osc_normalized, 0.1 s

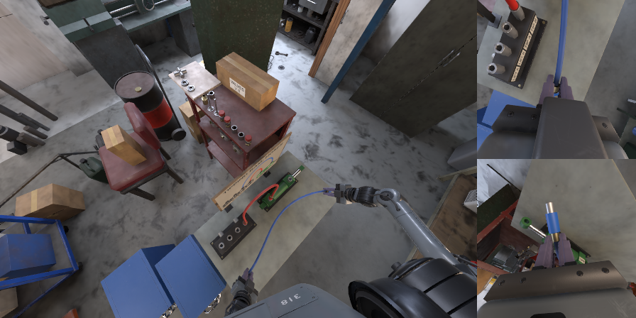R 262 -551 157, 44 23 -87, -88 32 -36, 14. L 50 -9 155, 36 -35 -86, -82 -56 -11, 14. Base. Camera 218 -20 1027, 40 -14 -90, -33 -95 0

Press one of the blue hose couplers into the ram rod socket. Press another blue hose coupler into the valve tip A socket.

[0.036, 0.032, 0.036, 0.075, -0.046, -0.069, 0.99, 0.047, 0.001, 0.034, -0.060, -0.049, 0.020, 1.00, 0.000, 0.000, 0.000]
